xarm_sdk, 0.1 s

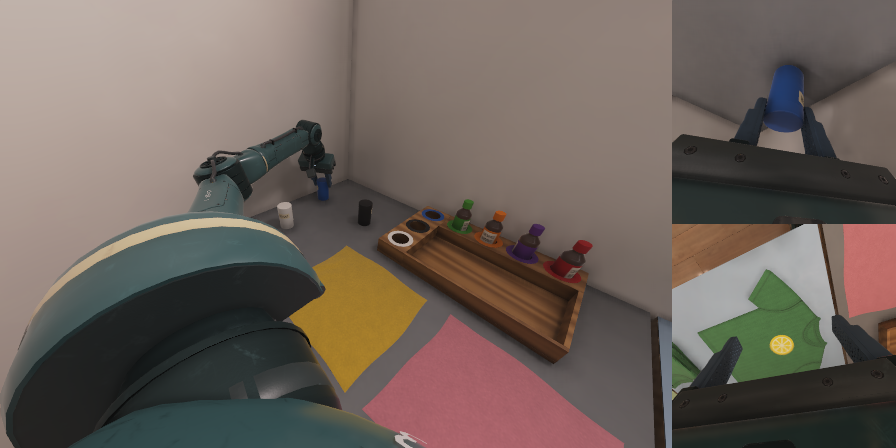R 320 -267 261, 0 0 -100, 0 100 0, 110. L 455 721 73, 33 24 -91, -61 79 -2, 42. Base. Camera 78 73 423, 45 68 -58, 83 -56 0
right.set_servo_cartesian([320.1, -267.1, 261.4, 180.0, 0.0, 179.9])
right.set_gripper_position(850)
left.set_servo_cartesian([454.9, 720.9, 72.8, -178.9, 24.0, -141.9])
left.set_gripper_position(321)
base.move(0.0, 0.0, 0.0)

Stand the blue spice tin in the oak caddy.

right.set_servo_cartesian([320.1, -267.4, 261.1, 180.0, -0.1, 179.9])
left.set_servo_cartesian([467.2, 698.3, 94.8, -178.9, 24.0, -144.4])
left.set_gripper_position(276)
